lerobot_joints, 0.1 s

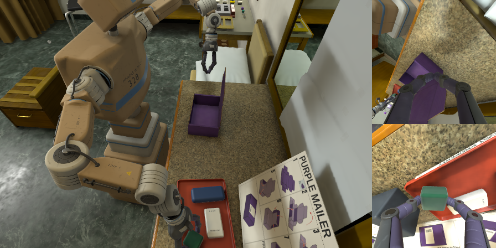R joints 110 71 -114 81 -63 -4 29, 460 -582 40, 35 -12 -93, 34 94 0, 46, tips 0 -32 145, 0 31 146. L joints 125 43 -111 107 -58 30 30, 407 187 156, 2 -42 -91, 67 67 -30, 0, tips 0 7 146, 0 -7 146. Torso joints 376. Base. Camera 474 -750 785, -13 65 -75, 98 19 0
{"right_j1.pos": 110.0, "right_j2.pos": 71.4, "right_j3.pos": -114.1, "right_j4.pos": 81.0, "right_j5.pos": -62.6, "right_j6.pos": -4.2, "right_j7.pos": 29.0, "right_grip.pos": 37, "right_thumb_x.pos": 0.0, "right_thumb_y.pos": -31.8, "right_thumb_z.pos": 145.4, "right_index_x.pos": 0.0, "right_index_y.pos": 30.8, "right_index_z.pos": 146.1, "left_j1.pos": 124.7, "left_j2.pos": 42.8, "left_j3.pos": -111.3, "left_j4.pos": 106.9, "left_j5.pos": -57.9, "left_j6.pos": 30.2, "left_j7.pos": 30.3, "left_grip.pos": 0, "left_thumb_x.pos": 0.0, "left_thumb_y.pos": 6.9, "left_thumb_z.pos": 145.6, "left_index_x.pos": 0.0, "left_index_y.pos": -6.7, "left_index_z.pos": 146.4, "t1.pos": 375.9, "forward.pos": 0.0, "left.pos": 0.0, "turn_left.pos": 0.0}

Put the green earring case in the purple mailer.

{"right_j1.pos": 114.9, "right_j2.pos": 71.0, "right_j3.pos": -112.4, "right_j4.pos": 85.3, "right_j5.pos": -69.5, "right_j6.pos": -4.9, "right_j7.pos": 32.5, "right_grip.pos": 25, "right_thumb_x.pos": 0.0, "right_thumb_y.pos": -15.5, "right_thumb_z.pos": 140.9, "right_index_x.pos": 0.0, "right_index_y.pos": 6.7, "right_index_z.pos": 139.1, "left_j1.pos": 124.6, "left_j2.pos": 42.9, "left_j3.pos": -111.4, "left_j4.pos": 106.9, "left_j5.pos": -57.9, "left_j6.pos": 30.1, "left_j7.pos": 30.2, "left_grip.pos": 0, "left_thumb_x.pos": 0.0, "left_thumb_y.pos": 4.2, "left_thumb_z.pos": 144.6, "left_index_x.pos": 0.0, "left_index_y.pos": -3.5, "left_index_z.pos": 145.2, "t1.pos": 376.5, "forward.pos": 0.0, "left.pos": 0.0, "turn_left.pos": 0.0}
